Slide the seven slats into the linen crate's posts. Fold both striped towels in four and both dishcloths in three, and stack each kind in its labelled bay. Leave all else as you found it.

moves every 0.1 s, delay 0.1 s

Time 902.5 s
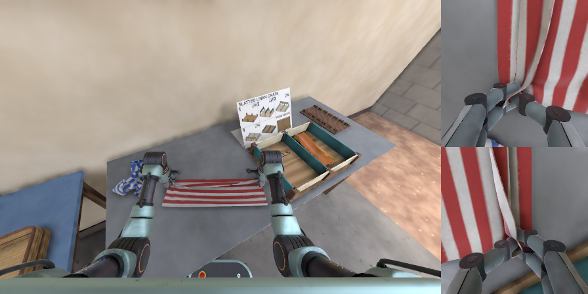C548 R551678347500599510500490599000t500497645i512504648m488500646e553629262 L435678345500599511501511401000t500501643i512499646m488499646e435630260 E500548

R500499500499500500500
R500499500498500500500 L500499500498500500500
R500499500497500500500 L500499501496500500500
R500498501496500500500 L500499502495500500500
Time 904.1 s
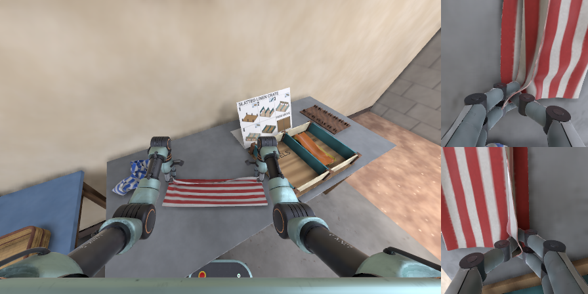C548 R551678350500598479500521598000t500498644i512504648m488500646e555618282 L435677349500598479500479402000t500501643i512499646m488499646e437619281 E500548

R500499502493500500500 L500499502493500500500
R500499502493500500500 L500499502493500500500
R500499503493500500500 L500500502493500500500
R500499502493500500500 L500499502493500500500
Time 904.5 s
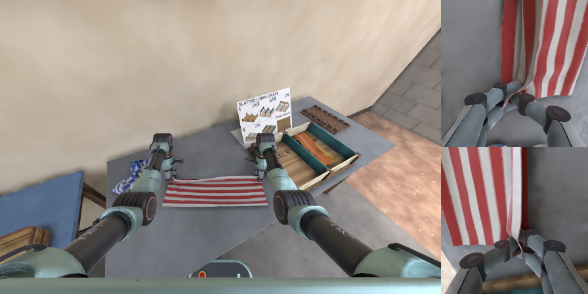C548 R551677351500595469500531595000t500498644i512504648m488501646e555612289 L435677350500595469500469405000t500501643i512499646m488499646e437613288 E500548

R500499501494500500500 L500499502494500500500
R500499501495500500500 L500499501495500500500
R501499501497500500500 L500499500497500500500
R501499500498500500500 L500499499498500500500
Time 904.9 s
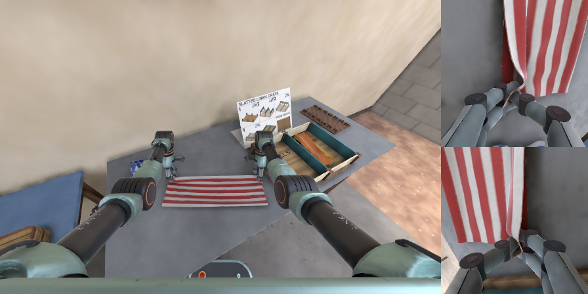C548 R551677351500592461500539592000t500498644i512504648m488501646e555603297 L435677351500592461500461408000t500501643i512499646m488499646e438605296 E500548

Rt500527482
hold
hold
R500499498
hold
